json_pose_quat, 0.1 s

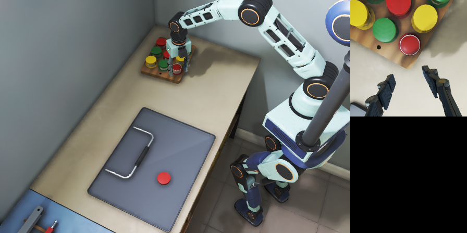R 570 224 878, 1 0 -100, -23 -97 0, 62. Base. Camera -281 912 2072, 45 -35 -82, -62 -79 0
{"arm": {"position": [0.570, 0.224, 0.878], "rotation": [0.001, 0.993, -0.118, 0.003], "gripper": 0.062}, "base": [0.000, 0.000, 0.000]}

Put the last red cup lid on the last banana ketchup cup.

{"arm": {"position": [0.532, 0.261, 0.878], "rotation": [0.000, 0.993, -0.118, 0.000]}}
